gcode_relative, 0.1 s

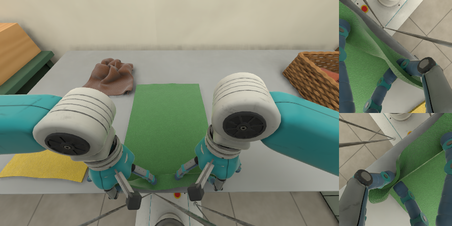R 203 -96 63, -21 -2 -98, 97 11 -21, 3, tips 0 -11 122, 75 0 122, 0 5 118, -76 0 122. L 189 115 50, -20 1 -98, -98 3 20, 1, tips 0 10 122, 75 0 122, 0 -4 119, -83 0 119. Base. Head 0 54. Camera 149 0 395, 58 0 -81, 0 -100 0

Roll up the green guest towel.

T1 G91 G1 X4.2 Y0.6 Z-1.3 A-0.6 B3.2 C-1.0 S0.0
T2 G91 G1 X3.2 Y-0.3 Z-1.6 A0.2 B3.2 C1.0 S0.0
